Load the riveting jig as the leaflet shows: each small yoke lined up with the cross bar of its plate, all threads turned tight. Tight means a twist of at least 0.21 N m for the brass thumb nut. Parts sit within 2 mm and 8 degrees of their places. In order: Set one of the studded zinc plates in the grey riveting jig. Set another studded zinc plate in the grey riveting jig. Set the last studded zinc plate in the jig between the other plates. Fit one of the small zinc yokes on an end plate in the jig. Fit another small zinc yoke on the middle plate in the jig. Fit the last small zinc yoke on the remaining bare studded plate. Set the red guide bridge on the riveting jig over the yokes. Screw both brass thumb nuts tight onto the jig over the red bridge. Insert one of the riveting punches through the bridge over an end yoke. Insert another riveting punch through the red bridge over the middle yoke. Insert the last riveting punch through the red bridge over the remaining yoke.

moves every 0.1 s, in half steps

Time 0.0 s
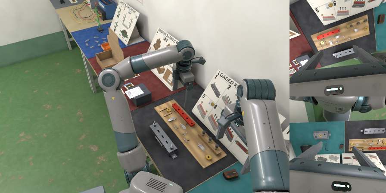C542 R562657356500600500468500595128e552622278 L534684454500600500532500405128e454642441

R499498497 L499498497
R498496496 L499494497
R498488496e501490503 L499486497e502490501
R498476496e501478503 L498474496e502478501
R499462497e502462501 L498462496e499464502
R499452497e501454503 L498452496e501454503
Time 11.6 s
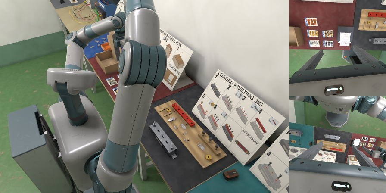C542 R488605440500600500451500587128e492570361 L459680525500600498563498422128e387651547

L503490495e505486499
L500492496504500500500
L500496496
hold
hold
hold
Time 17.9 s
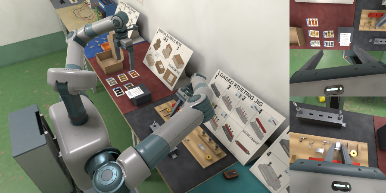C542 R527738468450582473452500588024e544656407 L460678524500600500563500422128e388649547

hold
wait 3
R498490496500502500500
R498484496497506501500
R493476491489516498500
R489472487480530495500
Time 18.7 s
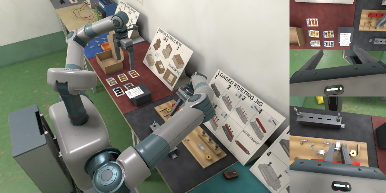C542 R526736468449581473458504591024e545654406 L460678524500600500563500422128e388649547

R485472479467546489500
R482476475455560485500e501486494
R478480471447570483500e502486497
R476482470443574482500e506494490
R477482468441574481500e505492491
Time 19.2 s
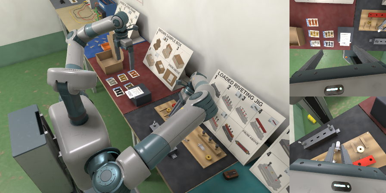C542 R522731462444577470507541591024e546649404 L460678524500600500563500422128e388649547

R476482470441572481500e509498485
R479482469440570480500
R476482470440570480500e506494490
R476484470438570479500e505494491
R476482470436568478500e509500485
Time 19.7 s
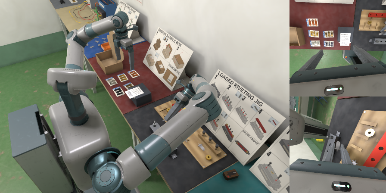C542 R517728456439572467556569545024e547646400 L460678524500600500563500422128e388649547

R477482468436568478500e506492490
R476482470434566477500e507498488
R476484470434564477500e506498490
R476484470433564476500e506498490
R479486469431562475500e508502486
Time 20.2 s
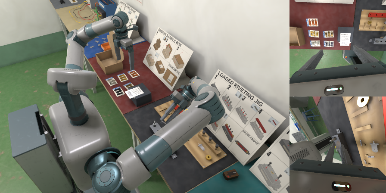C542 R512724449434566464575562475024e549644397 L460678524500600500563500422128e388649547

R479486469431562475500e509502489
R476490470431560475500e509504489
R476490470431558475500e508504491
R480496472434552477500e508510491
R482498475441546478500e512518488
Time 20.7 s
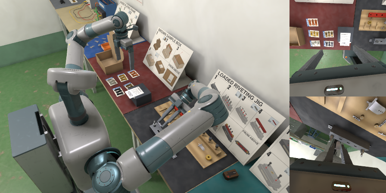C542 R508723444430560462561524425024e551644393 L460678524500600500563500422128e388649547

R486502480455534485500e509518493
R491504488471520490500e503512499
R495504492487510495500
hold
hold
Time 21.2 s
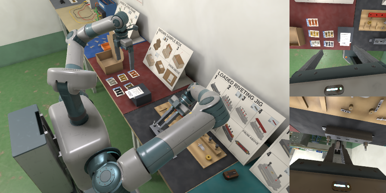C542 R506723441428557461549501413024e553645392 L460678524500600500563500422128e388649547

hold
R501504498
R502512501499500502500
R502522501
R500528500
R501528498503500495500
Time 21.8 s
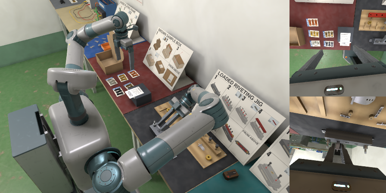C542 R507728442428556460549501413024e553648393 L460678524500600500563500422128e388649547

R499524497508500486500e506506494
R501516498516500470500e505470475
R503508499522502455500
R504504500527502446500
R506502501530502446500
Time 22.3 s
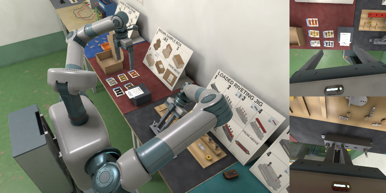C542 R507731442447579471548500412024e552639388 L460678524500600500563500422128e388649547

R506504501531502444500
R506502501531502444500
R504504500529500443500
R504504500528500445500
R503502499527500451500
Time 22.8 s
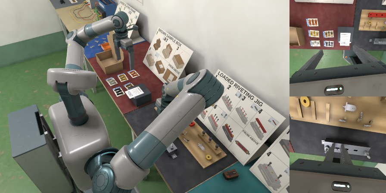C542 R508733443482598490548500412025e539612387 L460678524500600500563500422128e388649547

R503502499522500459500
R501500498514500476500
hold
hold
hold
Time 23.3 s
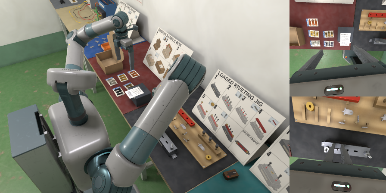C542 R508733443499600500548501412024e524600391 L460678524500600500563500422128e388649547

hold
R499498497500500500508
hold
hold
hold
R499498497
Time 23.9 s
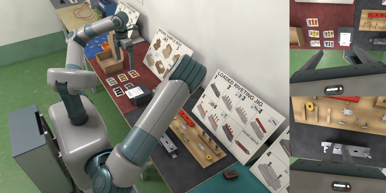C542 R509733443499600500548501412032e525600390 L460678524500600500563500422128e388649547

R499490497
R499482497499498497500
R506472494498494499500
R515466490495486497500
R539470481488466497500
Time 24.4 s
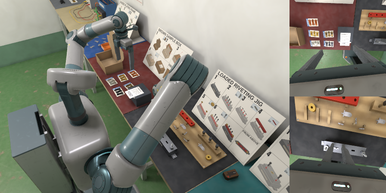C542 R510728442501600498553498415032e525598388 L460678524500600500563500422128e388649547

R564480471480444495500e541526482
R590496458470424496500
R606506451463410496500
R612512448458402500500
R615512448453400505500e567582501
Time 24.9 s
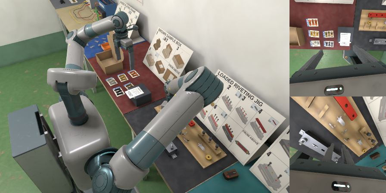C542 R529728434509597479589483458032e537608384 L460678524500600500563500422128e388649547

R616512446450402510500e568592499
R616512446449406516500e567600498
R609516451450414517500
R596520457455426517500e537578508
R568520468467448513500e528566508
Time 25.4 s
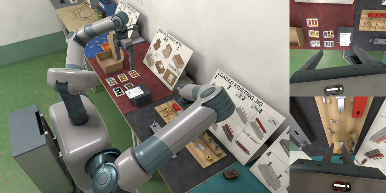C542 R556732423523585453593495536032e550626383 L460678524500600500563500422128e388649547

R540518480479468508500e523554504
R519510488489484503500
hold
hold
hold
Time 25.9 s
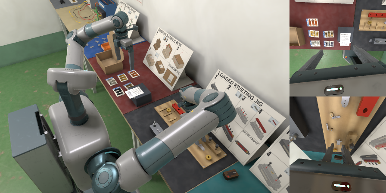C542 R559734421526583450589500545032e553633384 L460678524500600500563500422128e387649547

hold
hold
R500498500
R500500500
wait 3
R503510495
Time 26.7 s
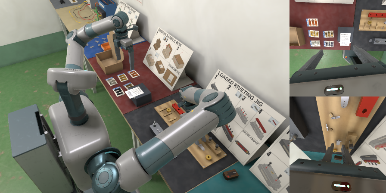C542 R560734422526583450589500545032e553633384 L460678524500600500563500422128e388649547

R504522493
R504530493
R503528495500500500500
R500518496
hold
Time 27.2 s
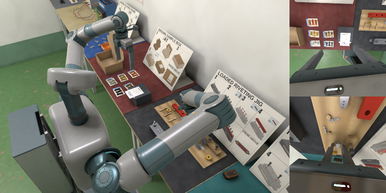C542 R560740421526582449589500545032e554637385 L460678524500600500563500422128e388649547

R499500497
hold
hold
R499498497500500500497
R499498497500500500496
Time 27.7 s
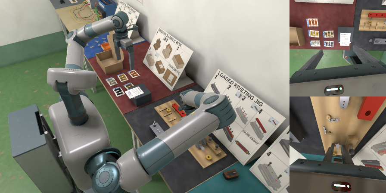C542 R560740421526582450589500545029e554637385 L460678524500600500563500422128e388649547

R499498497500500500497
hold
R499498497500500500497
hold
R499500497500500500497
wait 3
R498492499
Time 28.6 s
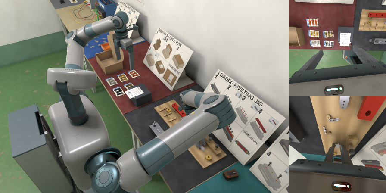C542 R560740421526582449589500545024e554637385 L460678524500600500563500422128e388649547

R495484497500498504500
R487474499500490516500
R475468499498482531500
R460468501496472549500
R446470500497464563500
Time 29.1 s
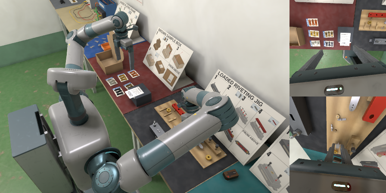C542 R556735421517585450583515554024e555636381 L460678524500600500563500422128e388649547

R439474501501456573500
R436474501505454578500
R434476500508452580500
R434474500511452579500
R433476502517452577500e521556477
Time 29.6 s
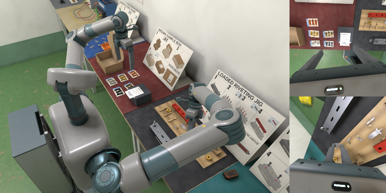C542 R544730422486587452544548576024e561645373 L460678524500600500563500422128e387649547

R433476502521454578500e518558481
R433476502526456578500
R434474500530458579500
R433478502535460577500
R434482500539462575500
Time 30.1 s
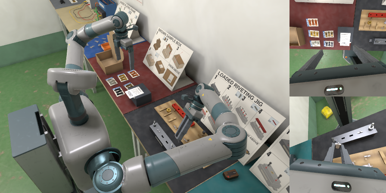C542 R528724423449575457479537590024e566660368 L460678524500600500563500422128e387649547

R439488501539466568500
R448494501534472560500e503578495
R462500501525482543500
R475504499516490528500
R485502498508496514500
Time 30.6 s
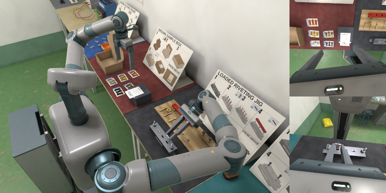C542 R517723424429559461453502588024e567675365 L460678524500600500563500422128e387649547

hold
hold
R499500497
hold
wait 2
R501506498
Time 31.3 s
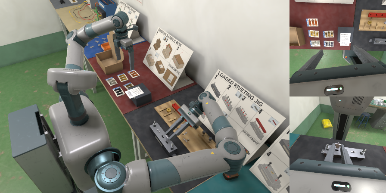C542 R517723424428557461452499588024e567676365 L460678524500600500563500422128e387649547

R501514498501498498500
R502522497
R502528497
R501528498503500495500
R501526498507500488500
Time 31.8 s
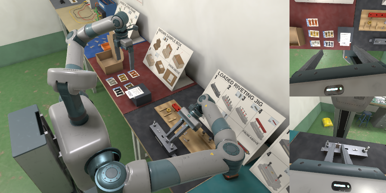C542 R517729424429559461452499588024e567679365 L460678524500600500563500422128e387649547

R501518498516500473500e506472482
R503510499523500458500e508448475
R503504499527500446496e509432466
R504504500528500445508
R506504501531500444500
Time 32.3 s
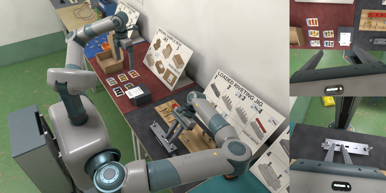C542 R517732424451583473451500587024e568668359 L460678524500600500563500422128e387649547

R506504501530500446500e500434477
R504504500530502446500
R504504500530502446500
R503504499527500451500
R503502499522500459500
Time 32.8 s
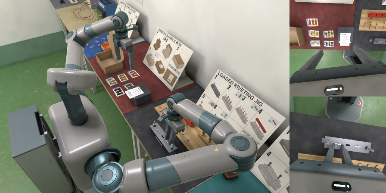C542 R518733424493600496452500588025e568655355 L460678524500600500563500422128e388649547

R501500498513500475500
hold
hold
hold
R499500497500500500510
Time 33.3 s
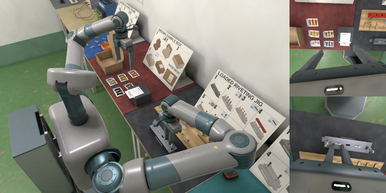C542 R519733424500600500452500588024e567652356 L460678524500600500563500422128e388649547

R499500497500500500508
hold
hold
R499496497
R499490497
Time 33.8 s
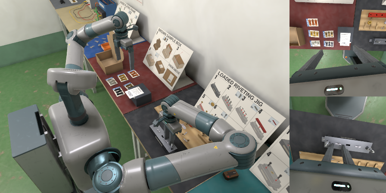C542 R519733424500600500452500588032e567652356 L460678524500600500563500422128e388649547

R501482498
R502472501498506499500
R507466509497516498500
R518470520491536492500
R531482535483558485500e478464568
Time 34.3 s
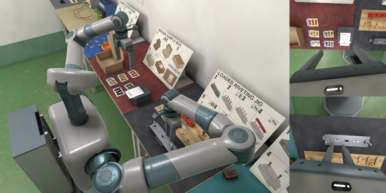C542 R521727427503600496465505593032e566648359 L460678524500600500563500422128e388649547

R541498548478580478500e468464597
R549506558476594470500e457466614
R553512560478600463500
R555512561479600457500
R556514559483598450500
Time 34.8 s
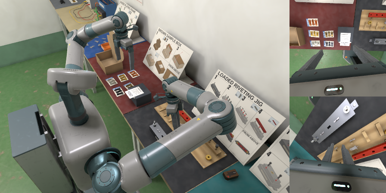C542 R532729440515594470540522589032e556642383 L460678524500600500563500422128e388649547

R554514558486594445500
R551514556491586445500
R543516549493574449500
R531516535496552460500
R519516518498530473500
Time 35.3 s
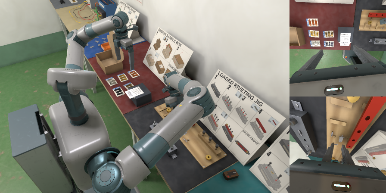C542 R542733452525584451586503550032e543645406 L460678524500600500563500422128e388649547

R509510508499514486500
R504504500
hold
hold
R502510497502498501497
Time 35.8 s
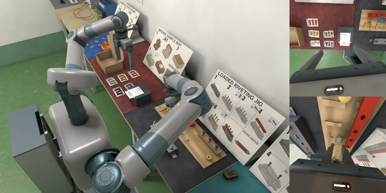C542 R543734452527582450588500547031e541647408 L460678524500600500563500422128e388649547

R503522495502500501496
R504530493500500500497
R503530495500500500500
R500518496500500500497
R499508497
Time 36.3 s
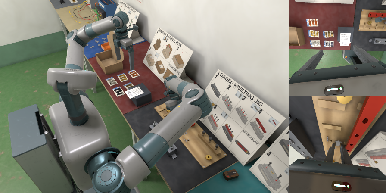C542 R543740452527582450588500547023e542650409 L460678524500600500563500422128e388649547

hold
hold
R499498497
R499498497500500500497
hold
R499498497500500500497
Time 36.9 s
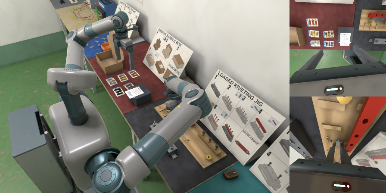C542 R543740452526582450588500547020e542651409 L460678524500600500563500422128e388649547

hold
R499498497500500500497
hold
R499498497500500500497
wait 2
R496494502500500500508
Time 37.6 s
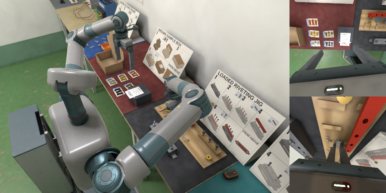C542 R543740452526582450588500547016e542651409 L460678524500600500563500422128e388649547

R492492509
R485490521
R481494528
R482498526
R490504517
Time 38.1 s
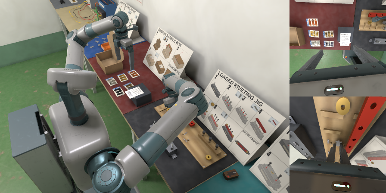C542 R540739457526582450588500547016e538651413 L460678524500600500563500422128e388649547

hold
R497502501
hold
hold
hold
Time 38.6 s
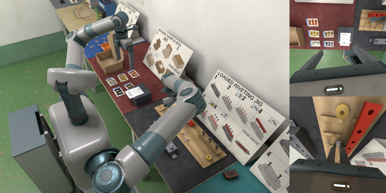C542 R540740458526582450588500547016e537652414 L460678524500600500563500422128e388649547

R499498497501500498516
Re495498504
hold
hold
R499498497
R499492497
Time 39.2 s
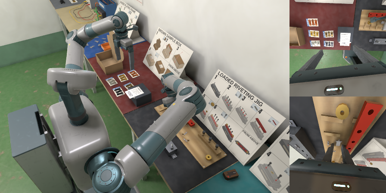C542 R540740458527582450588499547032e537651414 L460678524500600500563500422128e388649547

R498484499
R492472509
R487468518
R484476523
R484490523
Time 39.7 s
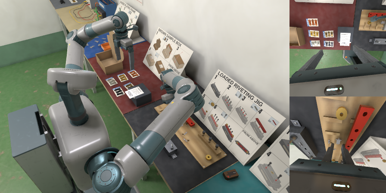C542 R538735461527582450588499547032e535649416 L460678524500600500563500422128e388649547

R489500514
hold
R498498499500500500500
hold
hold
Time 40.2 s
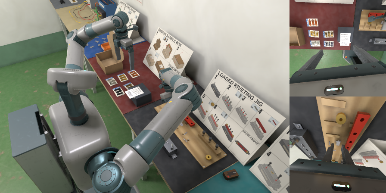C542 R537735463527582450588500547032e533650418 L460678524500600500563500422128e388649547

R500510496
R502520492
R504526493
R503524495
R500516496
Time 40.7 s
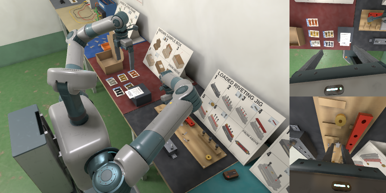C542 R537739462527582450588500547032e533653418 L460678524500600500563500422128e388649547

hold
hold
hold
R499498497500500500497
hold
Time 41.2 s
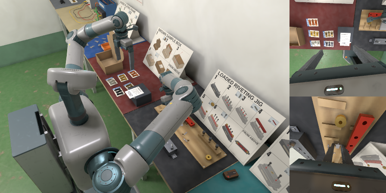C542 R537740462527582450588500547029e534653418 L460678524500600500563500422128e388649547

R499498497498500499497
hold
R499498497500500500497
hold
hold
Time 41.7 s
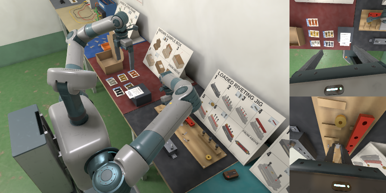C542 R537740462527582449588500547024e533654418 L460678524500600500563500422128e388649547

hold
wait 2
R498490496499500502500
R495482492499496506500
R489472487498488522500
R479466476498478538500
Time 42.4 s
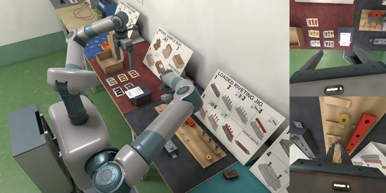C542 R536737461522583449586507551024e535652417 L460678524500600500563500422128e388649547

R470466464497466559500
R462468454499456576500e557504441
R458470449501450584500e553500439
R455470450506448587500e552510436
R454470449513448587500
